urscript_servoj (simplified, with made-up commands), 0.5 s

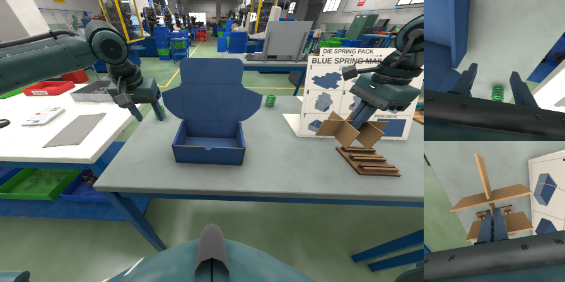R joints 128 65 -115 90 -75 100 -64, 453 -406 136, 1 0 -100, 100 -6 1, 2. L joints 109 46 -92 100 93 -88 55, 508 198 129, 28 -3 -96, 1 100 -3, 58. Torso joints 245. Base. Head 0 40. Camera 114 0 362, 76 0 -65, 0 -100 0
right: servoj([2.2421, 1.1300, -2.0093, 1.5628, -1.3040, 1.7383, -1.1152])
right: rq_move(250)
left: servoj([1.9078, 0.8000, -1.6038, 1.7490, 1.6318, -1.5436, 0.9519])
left: rq_move(120)
set_torso([0.245])
set_base([0.000, 0.000, 0.0000])
set_head([0.0003, 0.7033])

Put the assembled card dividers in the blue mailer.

right: servoj([2.2607, 0.9266, -1.9696, 1.8309, -1.1465, 1.6235, -0.6743])
right: rq_move(255)
left: servoj([1.9085, 0.8005, -1.6031, 1.7483, 1.6326, -1.5440, 0.9509])
